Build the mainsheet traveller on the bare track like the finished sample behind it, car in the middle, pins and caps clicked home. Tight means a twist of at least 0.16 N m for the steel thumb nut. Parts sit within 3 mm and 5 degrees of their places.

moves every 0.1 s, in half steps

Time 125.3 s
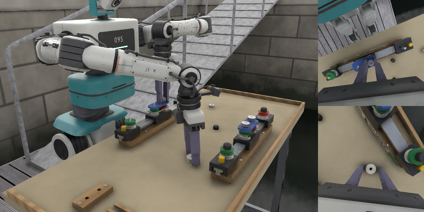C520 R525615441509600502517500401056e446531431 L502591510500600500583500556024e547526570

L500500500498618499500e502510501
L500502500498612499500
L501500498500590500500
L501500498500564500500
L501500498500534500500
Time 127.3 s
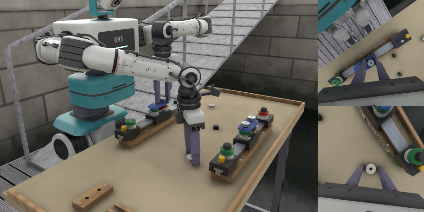C520 R525615441509600502517500401056e446531431 L502591510500600500583500556034e547526570

L500500500500390500500
L500500500500390500500
L498498499500390500500e497482501
L500500500500392500500
L500500500500392500500
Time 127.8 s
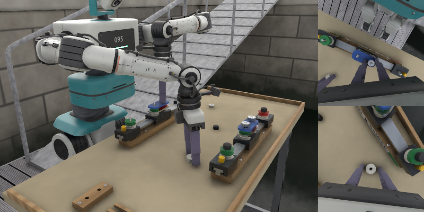C520 R525615441509600502517500401056e446531431 L502591510500600500504500600034e546521570

L500500500499390502500e495480502
L500500500500390500500
L500498500500390500500
L500500500500390500500
L500500500500390500500e496478505
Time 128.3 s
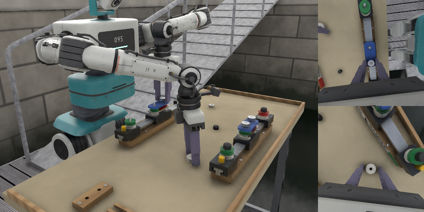C520 R525615441509600502517500401056e446531431 L503591510500600500411500546034e545517571

L500500500500392500500
L500500500500392500500
L500500500500390500500e494478504
L500500500500390500500
L500500500500390500500e492474503
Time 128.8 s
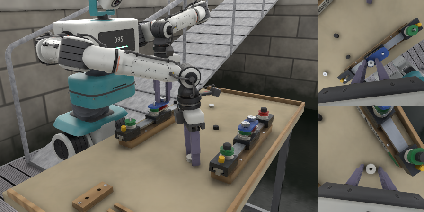C520 R525615441509600502517500401056e446531431 L502591510500600500414500448034e543511571

L500500500499394502500
L499500502499416502500
L500500500500442500500
L500500500500470500500
L500500500500490500500
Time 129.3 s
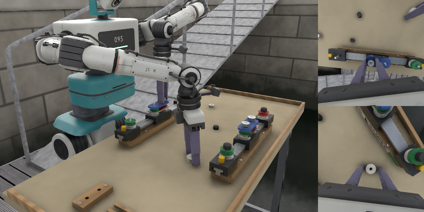C520 R525615441509600502517500401056e446531431 L502591510500600500465500406034e542507572

L500500500
hold
L500500500500500500467
L500500500
hold
hold
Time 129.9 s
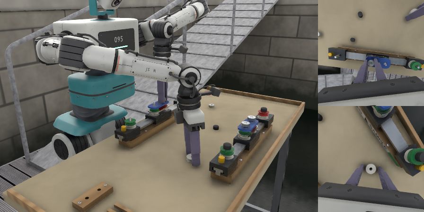C520 R525615441509600502517500401056e446531431 L502591510500600500466500406024e542507572

L500500500500510500500
L500500500500550500500e502506501
L500500500500592500500
L500500500500614500500
L500500500500618500500e508522497
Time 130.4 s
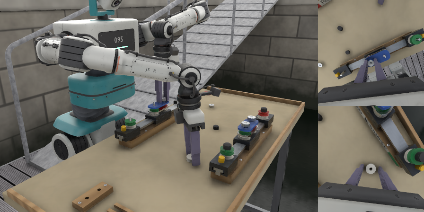C520 R525615441509600502517500401056e446531431 L502591510500600500414500449024e543511572

L500500500500618500500
L500500500500618500500
L500500500500618500500e507522499
L500500500500618500500
L500500500500618500500
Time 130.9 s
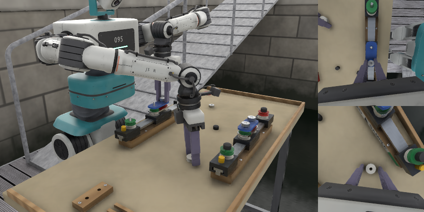C520 R525615441509600502517500401056e446531431 L502591510500600500416500554024e545517571

L500500500500618500500e503516497
L500500500500618500500
L500500500500618500500
L500500500500618500500e504518500
L500500500500618500500
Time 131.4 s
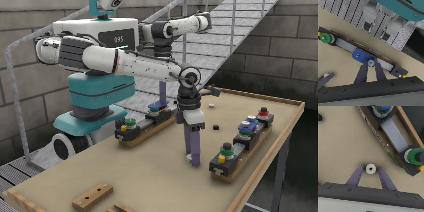C520 R525615441509600502517500401056e446531431 L502591510500600500500500600024e547522571

L500500500500618500500
L500500500500614500500e503514499
L500500500500592500500
L500500500500564500500
L500500500500534500500
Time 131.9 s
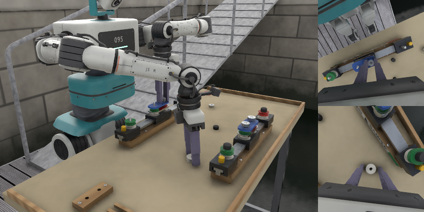C520 R525615441509600502517500401056e446531431 L503591510500600500579500562023e547526570

L500500500500514500500
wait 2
R500500500500500500460 L500500500500504500534
R500500500500500500460
R500500500500500500460
R500500500500500500460
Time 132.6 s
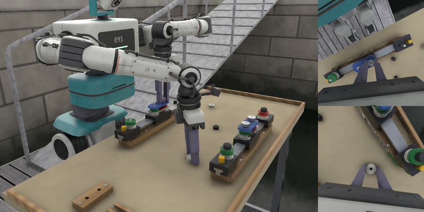C520 R525615441509600502517500401037e446531431 L503591510500600500580500560023e547526570

R500500500500500500490
R500500500500500500490
R500500500500500500490
hold
R501492503 L499492502
R499476506 L501476503500498500500
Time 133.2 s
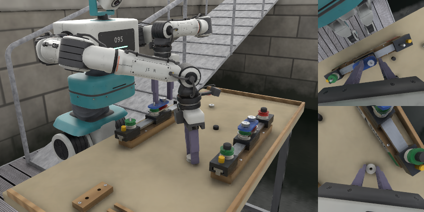C520 R525615441509600502517500401037e446531431 L502590510500600500581500558056e547526570

R500462520500498500500 L508464512500492500500
R500460538499494502500 L513464524500486500500e505476531
R502464563499490502500 L527472541500476500500e510480551
R501468589500486500500 L541486563500466500500e515492577
R500472604500486500500 L549500580500456500500e516506598
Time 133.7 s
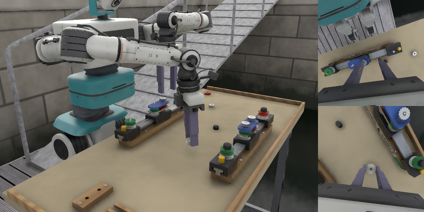C520 R525605454508600502524500403037e448525433 L508583519500600500569500572056e549521582

R500474606500484500500 L552510588500452500500e511508611
R500474606502484501500 L555514587502452501500
R500476606502484501500e534476536 L555514587502452501500
R500476606502484501500 L555514587503452499500
R500474606500484500500 L554516589503452499500
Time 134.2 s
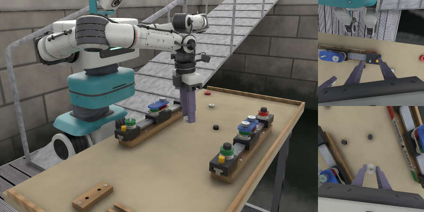C520 R525598483508600503538500407037e457519442 L523586542500600500530500595056e549526613

R500474606500484500500 L555520587502452501500
R501474606502484501500 L553524586500452500500
R501476606502484501500e538482557 L553528586501452498500
R500476604500484500500 L554530584503452499500
R500474604500484500500 L554528584503454499500
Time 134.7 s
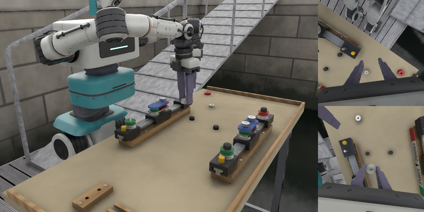C520 R525591512507600504551500414037e467514457 L538593566500600500485500599056e537533641

R500474606503484499500 L554528584501454498500
R500480601503486499500 L552530583501454498500
R500486590500486500500e524494566 L552530583500452500500
R502492572500488500500e518494557 L554528584500452500500
R501496547 L554528584501454498500
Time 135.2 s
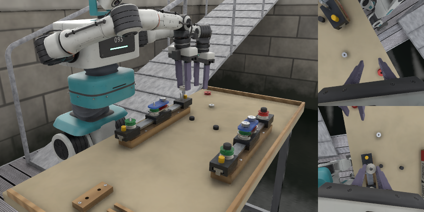C520 R526586537506600505562500422037e475513475 L552601589499600499443500582056e521538657

R499498526501496498500 L550528578503456499500
R500500509 L543524568503462499500
L534518555501470498500
L523512537501480498500e483506508
L511506518500490500500e492506503
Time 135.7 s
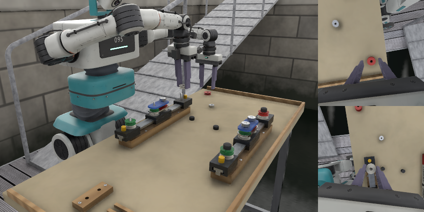C520 R525586540507600505564500423037e476513477 L563607606500600500420500560056e513538662

L506502507500496500500e498502499
Le498500499
hold
hold
hold
hold
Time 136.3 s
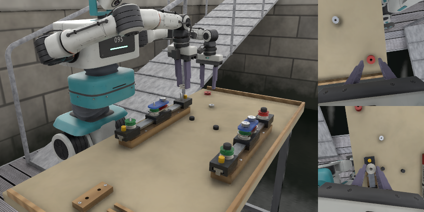C520 R525586540507600505564500423037e476513477 L564607607500600500419500559056e513539662

hold
R494504495 L499526497
R486510491 L499550497
R487516490 L500544500
R493520492 L502524501
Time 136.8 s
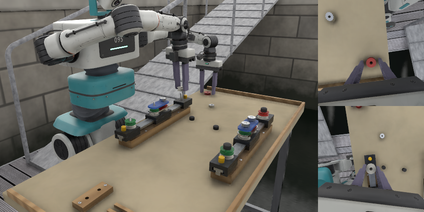C520 R523589539507600505564500423037e475513475 L563615606500600500419500559056e514539662

R495522496
R498522499 L500502500
R500524500
R500528500
R500530500
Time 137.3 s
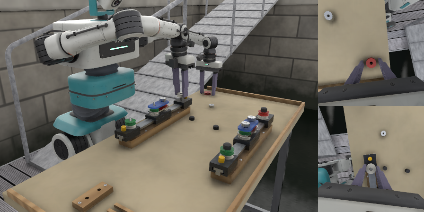C520 R523596538507600505564500423037e476517474 L564616606500600500419500559056e514539662

R500528500
R500520500e502504501
R500514500e501500503
hold
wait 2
R500500500500500500513
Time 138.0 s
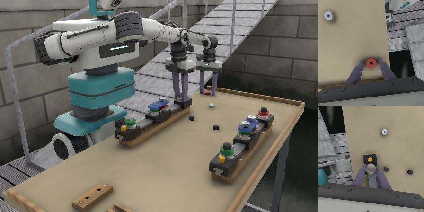C520 R523600538507600505564500423037e476518474 L564616606500600500419500559056e514539662

hold
hold
hold
R502492501
R503476499
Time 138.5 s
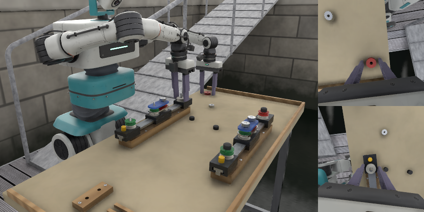C520 R523598538507600505564500423050e476518474 L564616606500600500419500559056e514539662

R505458494
R509446486
R519452473
R530470459
R543494445e496504485
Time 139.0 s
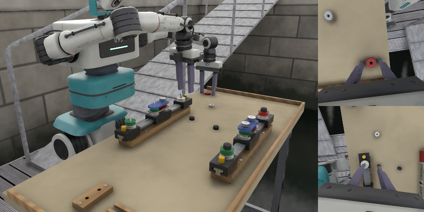C520 R528587531507600505564500423050e475515472 L564615606500600500419500559056e514539662

R551518433e499518482
R556534427e502532481
R558542423e504534486
R558546423
R557546425
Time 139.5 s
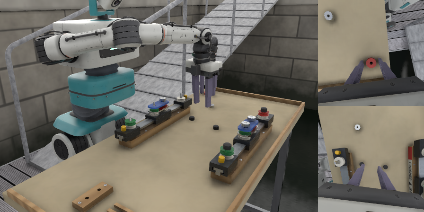C520 R543598511506600506564500423050e475523468 L564616606500600500419500559056e514539662

R554542430
R548538439
R538530451
R523518469
R512508484
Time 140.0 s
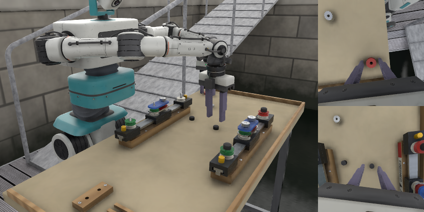C520 R553606498506600506564500423050e478532471 L564616606500600500419500559056e514539662

R505504494
hold
hold
hold
hold
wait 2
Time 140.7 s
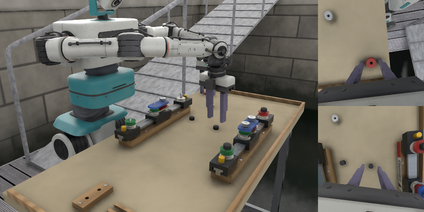C520 R554606497507600505564500423050e478532471 L564616606500600500419500559056e514539662

R502526501500500500490
R503550499e502522505
R502546501
R500524500
R500510500
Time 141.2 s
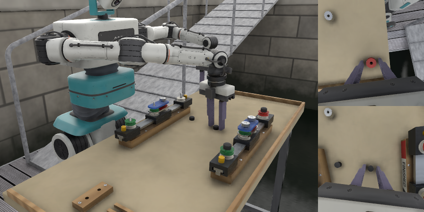C520 R554614497507600505564500423040e478536472 L564616606500600500419500559056e514538662

hold
R500500500
hold
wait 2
R500500500500502500460 L500500500500500500460
L500500500500500500460
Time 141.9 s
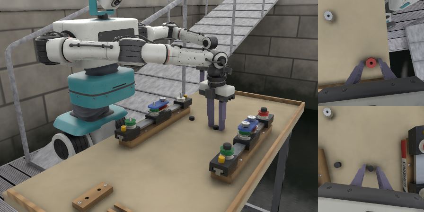C520 R554615497507600505563500423040e478537472 L564616606500600500419500559056e514538662

L500500500500500500460
hold
L500500500500500500460
L500500500500500500463
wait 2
R498492499 L498492499
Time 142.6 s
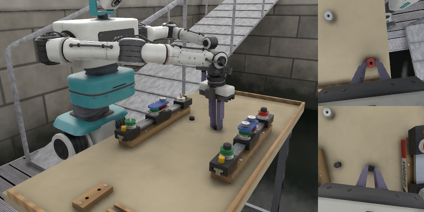C520 R554615497507600505563500422021e478537472 L564616606500600500419500559037e514538662

R496476500 L497476497
R485464495 L491462485
R467460489 L481458469
R446462479e467456434 L471462449
R424466474 L458466430
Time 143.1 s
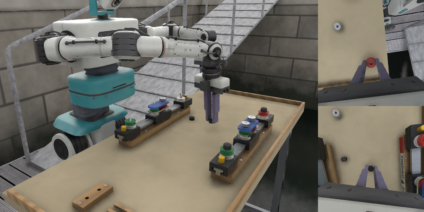C520 R547606495507600505563499422021e474529462 L560607600500600500419500559037e516538661

R409470469 L450466417
R404472469 L447468414
R404472469 L450470413
R404472469e430470437 L450472413
R404472469e427470444 L448472412e564480437
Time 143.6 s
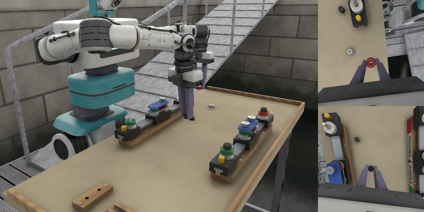C520 R522598487508600505563499422021e456520441 L546598577500600500419500559037e530536650

R404474469e423476447 L447470414e560474428
R405474467e421482452 L449468415e558472421
R405472467501498503500e416486457 L449470415e555472411
R405472467e412490462 L450472413
R405472467e408492466 L448472412
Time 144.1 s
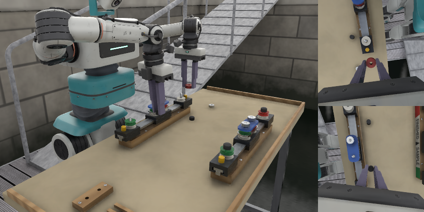C520 R496590478508600506564499423021e432515428 L532590553500600500419500559037e545529627

R410476470e411496472 L450478417
R420480474 L455486426
R437486480 L468494441
R460492486 L478498461
R479498493 L490500480
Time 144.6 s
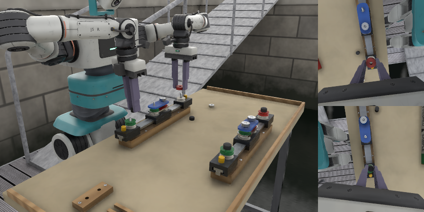C520 R477586472507600506564500423021e413515423 L521586536500600500419500559037e550524605

R492500498 L496500494500500500500
R498500499
L500500500
hold
hold
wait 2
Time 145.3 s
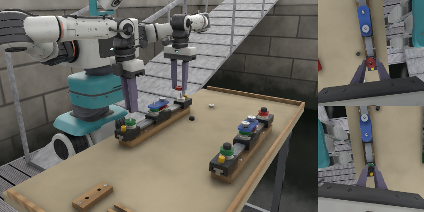C520 R476585472507600506564500423021e412515423 L520586535500600500419500559037e551524603

R497504497 L507506510
R492510494 L512510517
R492516494 L510516516
R495520496 L506520511
R499522497 L504522506
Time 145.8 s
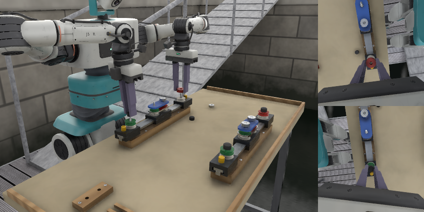C520 R475589471507600506564500423021e410517422 L522590538500600500419500559037e550526607

R498520499 L502522501
R498514499 L500526500
R500508500 L500528500
R502506501 L500522500
R500506500 L500514500
